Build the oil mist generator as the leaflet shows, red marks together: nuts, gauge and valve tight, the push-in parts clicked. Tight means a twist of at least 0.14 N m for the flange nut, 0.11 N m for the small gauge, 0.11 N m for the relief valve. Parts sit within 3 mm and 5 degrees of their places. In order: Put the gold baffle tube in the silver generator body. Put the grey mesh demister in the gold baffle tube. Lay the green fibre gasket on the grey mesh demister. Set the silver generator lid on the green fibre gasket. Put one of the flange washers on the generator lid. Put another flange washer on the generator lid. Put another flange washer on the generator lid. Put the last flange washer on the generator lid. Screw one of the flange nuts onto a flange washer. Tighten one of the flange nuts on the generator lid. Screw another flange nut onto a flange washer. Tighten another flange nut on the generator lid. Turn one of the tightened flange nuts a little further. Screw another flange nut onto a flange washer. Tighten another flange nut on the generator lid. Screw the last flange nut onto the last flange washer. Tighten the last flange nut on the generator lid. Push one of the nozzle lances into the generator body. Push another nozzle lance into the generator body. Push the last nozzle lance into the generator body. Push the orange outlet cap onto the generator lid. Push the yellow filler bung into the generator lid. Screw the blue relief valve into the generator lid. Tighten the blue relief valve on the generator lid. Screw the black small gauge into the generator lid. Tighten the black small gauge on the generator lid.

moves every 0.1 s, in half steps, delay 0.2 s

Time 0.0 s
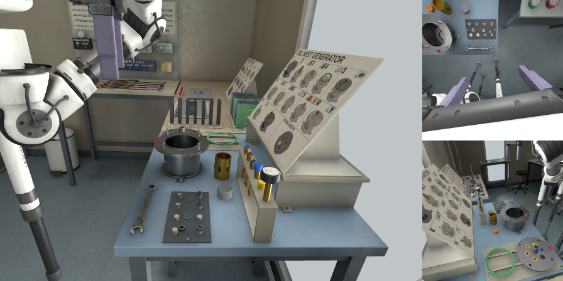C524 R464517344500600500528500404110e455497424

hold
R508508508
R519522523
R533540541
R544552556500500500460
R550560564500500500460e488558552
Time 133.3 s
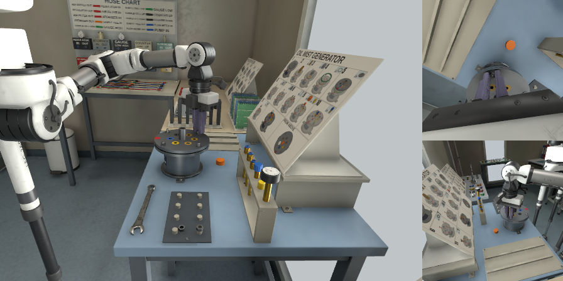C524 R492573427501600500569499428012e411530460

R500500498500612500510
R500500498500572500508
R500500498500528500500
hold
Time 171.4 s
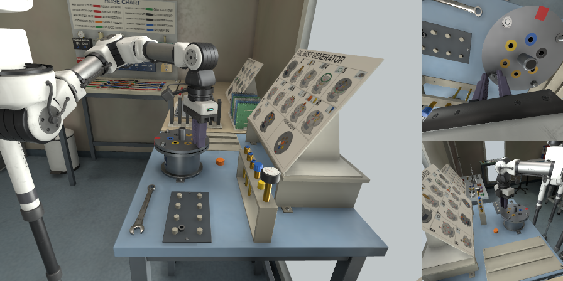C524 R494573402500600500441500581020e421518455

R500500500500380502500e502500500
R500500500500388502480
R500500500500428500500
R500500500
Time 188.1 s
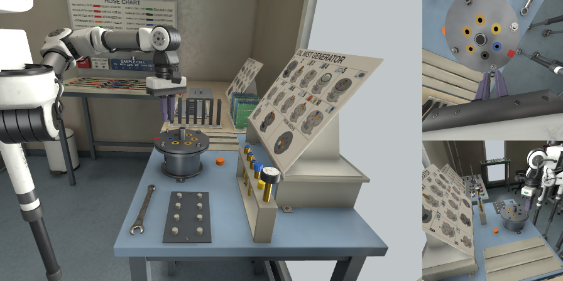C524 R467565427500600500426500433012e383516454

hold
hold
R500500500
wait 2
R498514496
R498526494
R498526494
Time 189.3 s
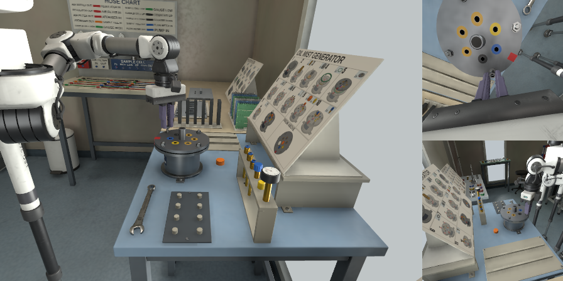C524 R467570426500600500426500433012e383518455

hold
R500504500500548500494
R502504500500594500494
R502504500500616500494e517560521
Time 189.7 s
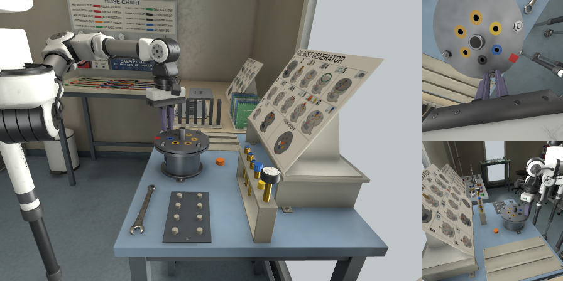C524 R467572426500600500426500433012e383518455

R502504500500618500500
R502504498500618500500e510522506
R502504498500618500500e508510502
R502504498500620500500e500498500
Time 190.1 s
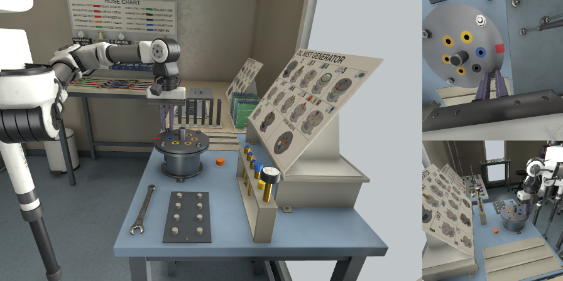C524 R467572426500600500400500501012e385528458

R502504496500620500500e506506502
R502504496500620500500e502496500
R500504496500620500500
R500502496500618500500e500500500
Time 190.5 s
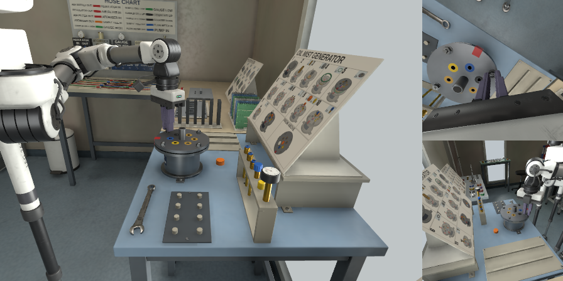C524 R468572426500600500435500576012e386529459

R500502496500618500500e502502500
R500502496500618500500e498492498
R498502496500618500500e500508502
R498502496500618500500e498500500
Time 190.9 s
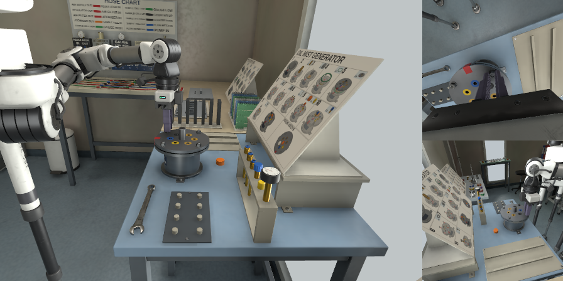C524 R468572426500600500514500599012e387529459

R498502496500620502500e500498500
R496502496500618500500e494494498
R496502498500618500500e498504500
R496502498500618502500e498498500
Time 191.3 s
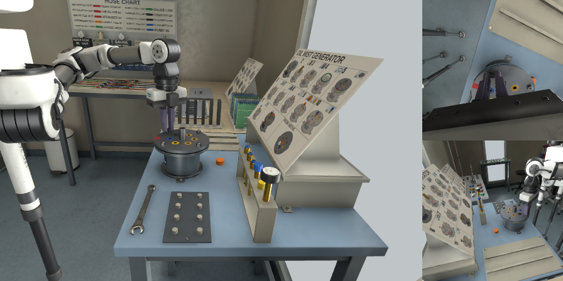C524 R468572425500600500584500554012e386529459

R496502498500618502500e498504502
R496502498500618502500e498498500
R496502500500618502500e496492498
R498502500500618500500e498496498
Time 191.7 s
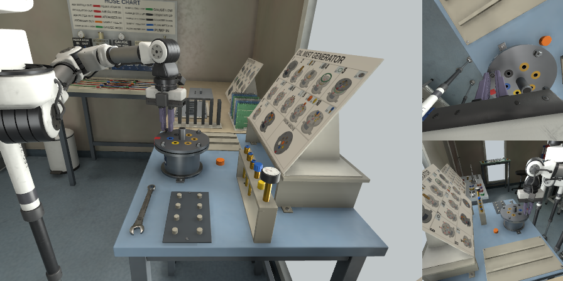C524 R467572425501600500596499472012e386529459

R498502500500618500500e502510502
R498502502500620500500e500510502
R498502502500612500510
R498502500500570500508
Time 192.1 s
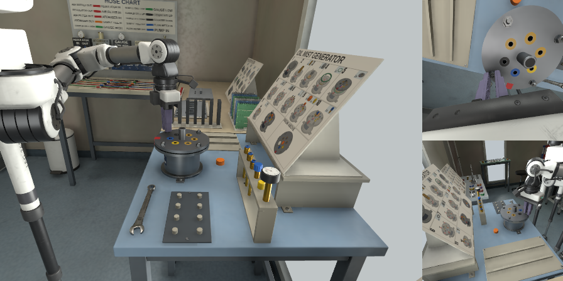C524 R467572425500600500543500410012e385529459

R500502500500528500500
hold
R500500500500492500500
R500500500500450500500e492470492
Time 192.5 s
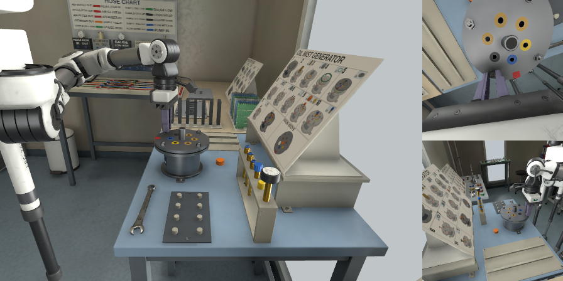C524 R467572426500600500490500400022e386533459

R502500500500406500500
R502498498500384500500
R502498500500380500500
R500500500500380500500e489440478
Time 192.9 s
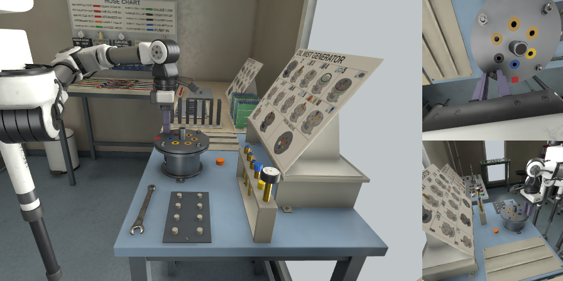C524 R467573425500600500524500403020e385527458

R500500500500380500500e494468488
R500500500500380500500e498486494
R502500500498380500500e500500500
R500500500498380500500e500502500
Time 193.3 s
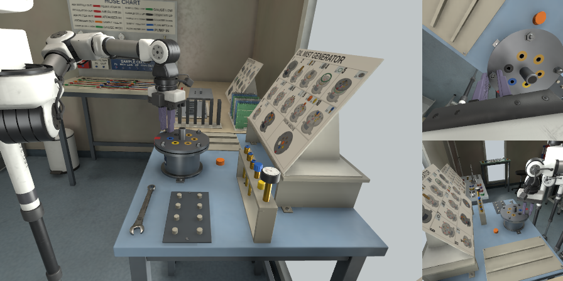C524 R467572425500600500590500456020e383518455

R500500500500380500500e500500500
R500500500500380500500e500504502
R500500500500380500500e498494498
R500500500500380500500e500500500
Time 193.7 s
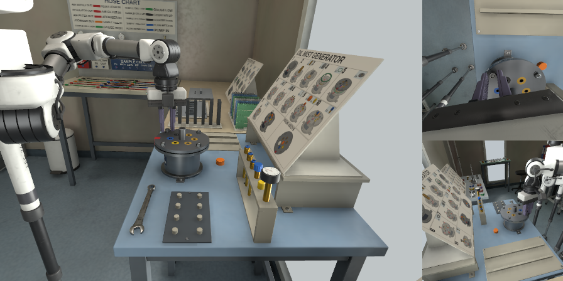C524 R467573425500600500592500540020e383517455

R500500500500380500500e500500500
R500500500500380500500e500502500
R498500500500380500500e500502500
R500500500500380500500e498496498
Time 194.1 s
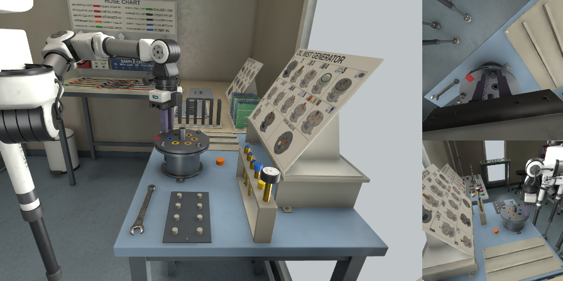C524 R468572425500600500528500596020e383517455

R500500500500380500500e500500500
R500500500500380500500e500496498
R500500500500380500500e500500500
R500500500500378500500e500500500
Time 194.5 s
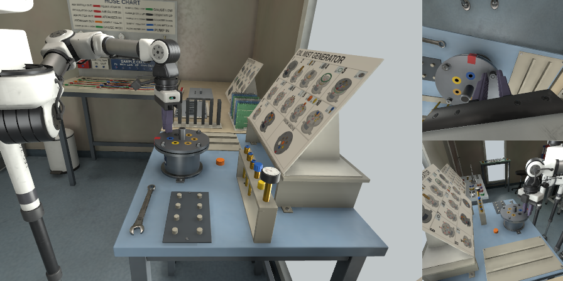C524 R467573425500600500445500583020e383517454

R500500500500380500500e502500500
R500500500500380500500e502508504
R500500500500388500480e500496498
R500500500500428500500
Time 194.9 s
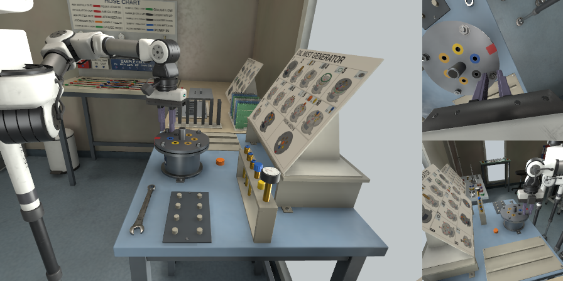C524 R467572425500600500401500511020e383517454

R500500500500472500500
hold
hold
R498500500
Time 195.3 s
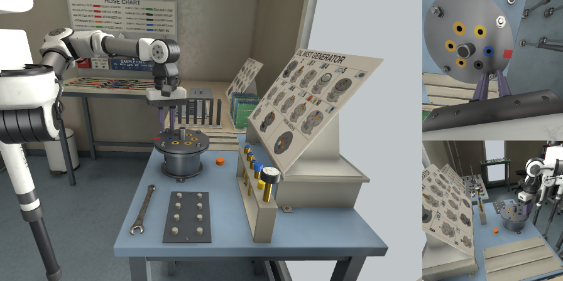C524 R467572425500600500409500458014e383515454

hold
hold
R498500500500548502500
R498500500500596502500
R498500500500620500500e513560522
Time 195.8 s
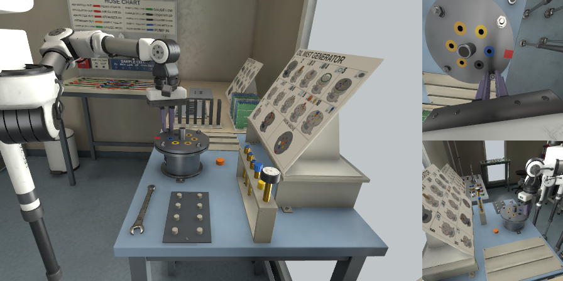C524 R468572425500600500408500461012e383516454

R500500500500620500500
R500500500500620500500
R500500500500620500500e506520506
R500500500500620500500e502496498
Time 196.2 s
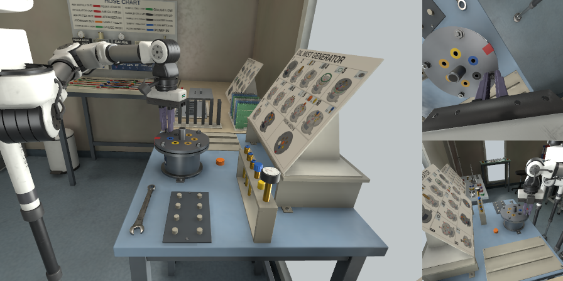C524 R467572425500600500410500543012e385526458

R500500500500620500500e500494498
R500500500500620500500e502502500
R500500498500620500500e502500500
R500500498500622500500e502500500
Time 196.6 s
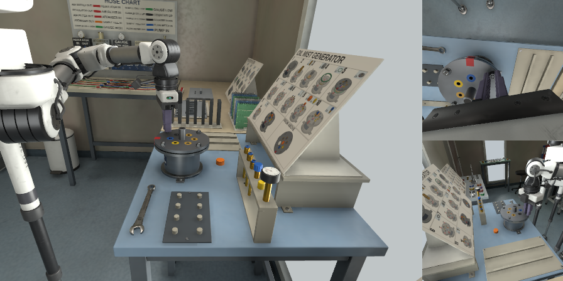C524 R467572426500600500475500597012e386528459

R500500498500622500500e502506502
R500500498500620500500e500494498
R500500498500620500500e502500500
R500500498500620500500e500498500
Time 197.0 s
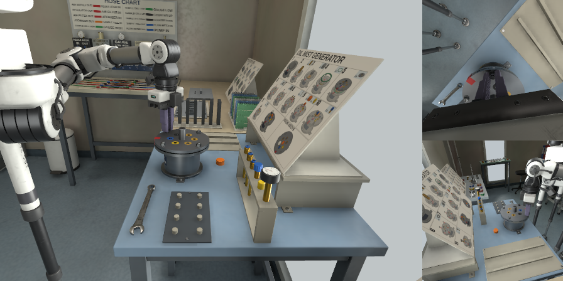C524 R467573426500600500558500581012e386529459

R500500498500620500500e502506502
R500500496500620500500e500498500
R500500496500622500500e502506502
R500500496498622500500e498500500
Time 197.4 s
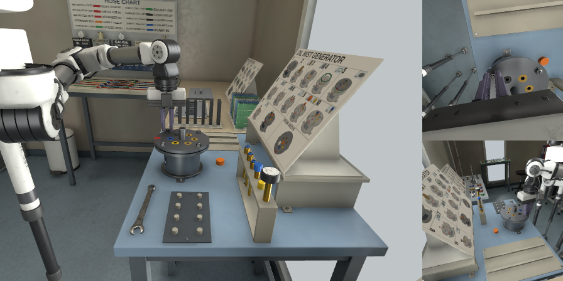C524 R467573426500600500600500508012e386529459

R498502496498620500500e502500498
R498500496500620500500e498494498
R498502496500620500500e504510502
R498502496500620502500
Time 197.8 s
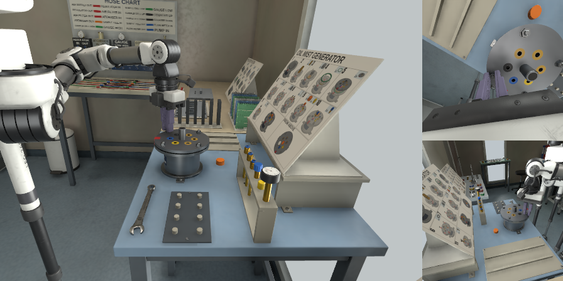C524 R468573426500600500570500429012e386529459

R498502498500612502510
R498502498498572502508
R498502498498528500500
R498502498500506500500
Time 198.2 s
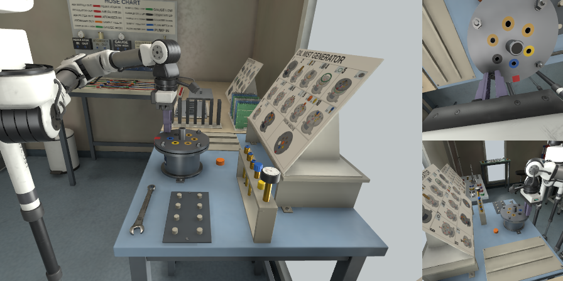C524 R468573426500600500496500400012e388534460

hold
hold
R500500500500490500500
R500498500500450500500e492472494
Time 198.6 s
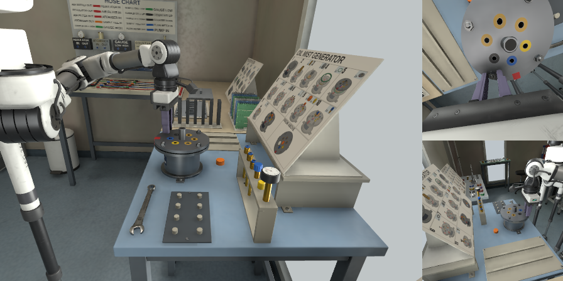C524 R467573425500600500490500400020e388536460

R500498500500408500500
R500500500498386500500
R500500500498380500500
R500500500500378500500e487442482
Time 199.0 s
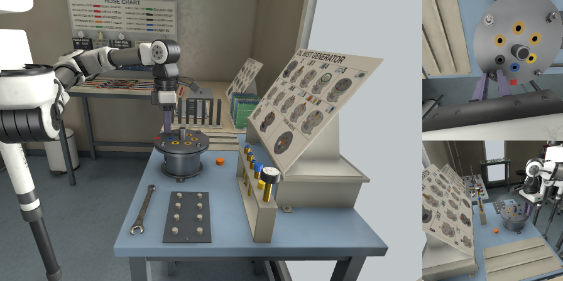C524 R467573425500600500534500406020e387531459

R500500500500380500500
R500498500500380500500
R500500502500380500500e496476490
R500500500500380500500e498496498
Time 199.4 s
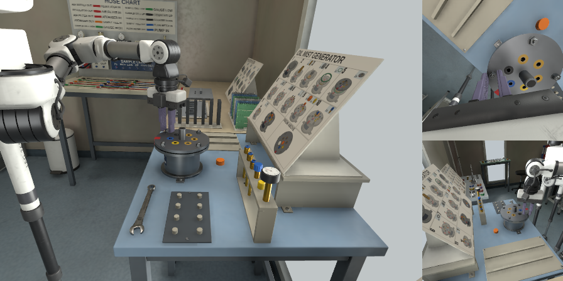C524 R467573425500600500594500466020e384520456

R500500500500380500500e500500500
R500498500500380500500e500504502
R500500500500380500500e498496498
R500502500500380500500e498500500
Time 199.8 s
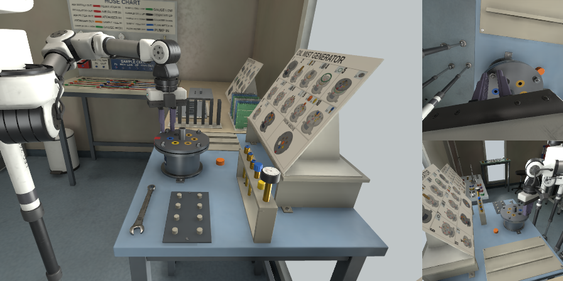C524 R467573425500600500587500550020e383517454

R500500500500380500500e500510504
R500500500500380500500e500506502
R500500500500380500500e500506502
R500500500500380500500e498496498
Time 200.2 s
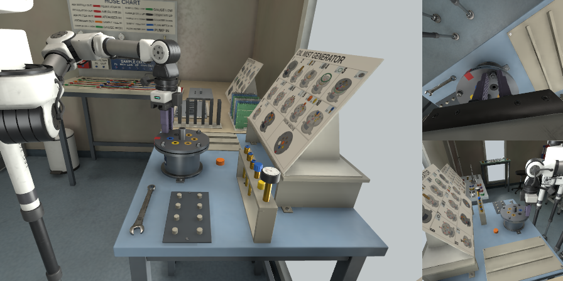C524 R467573425500600499518501598020e383517455

R500500500500380500500e500500500
R500500500500380500500e500500500
R500500500500380500500e500498500
R500500500500380500500e504502500
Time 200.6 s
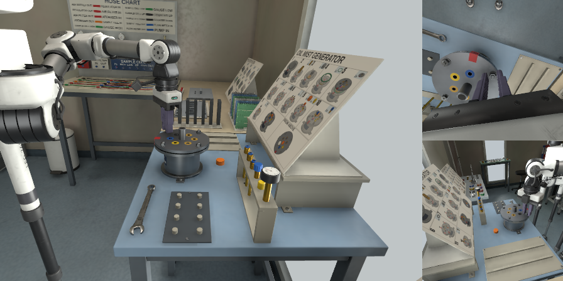C524 R467573425500600499436500577020e383517455

R500500500500380500500e500496498
R500500500500380500500e502502500
R498500500500386502480e500490496
R500500500500428500500
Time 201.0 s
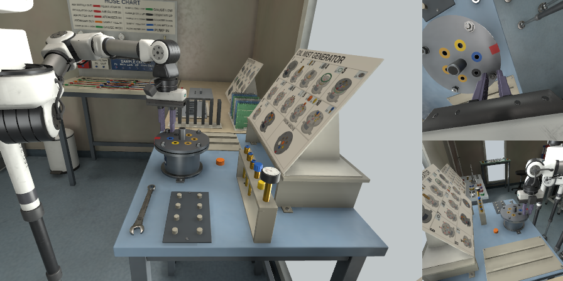C524 R467573425500600500400500500020e383517455

R500500500500472500500
R500500500
hold
hold
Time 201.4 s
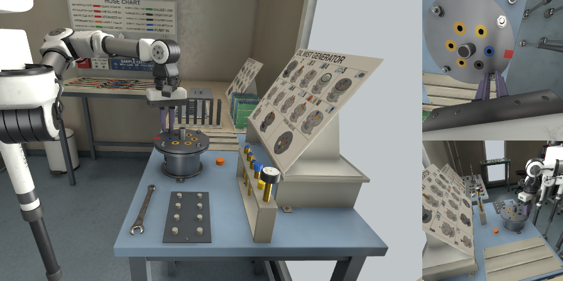C524 R468573425500600500409500458012e383515454

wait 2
R498500500500548500500
R498500500500598500500
R500500500500620500500e515560523
R500500500500620500500
